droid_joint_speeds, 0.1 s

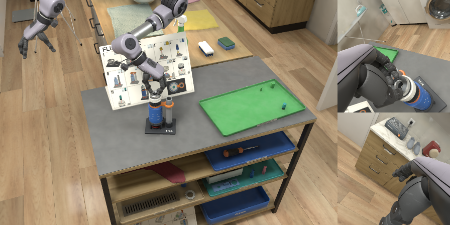R joints 44 -7 53 154 67 -143, 705 -140 1159, 0 0 -100, 87 -50 0, 96, tips 15 -12 123, 26 105 124, 5 106 125, -16 106 122, -40 102 103. L joints 25 -7 56 -38 -102 123, 483 313 1060, 1 2 -100, 50 -87 -1, 17, tips 15 -31 123, 22 -66 124, 5 -60 123, -11 -40 61, -27 -38 55. Torso joints 772. Base. Camera 1226 1050 1916, -55 -48 -68, -66 75 0

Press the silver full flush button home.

[0.03, -0.01, -0.05, 0.00, -0.02, 0.02, 0.00, 0.000, 0.000, 0.000, 0.000, 0.000, 0.000, 0.000, 0.000, 0.000, 0.000, 0.000, 0.000, 0.000, 0.000, 0.000, 0.09, 0.01, 0.13, -0.01, -0.17, -0.13, 0.85, 0.000, 0.000, 0.000, 0.000, 0.000, 0.000, 0.000, 0.000, 0.000, 0.000, 0.000, 0.000, 0.000, 0.000, 0.000, 0.000, 0.000, 0.000, 0.00]
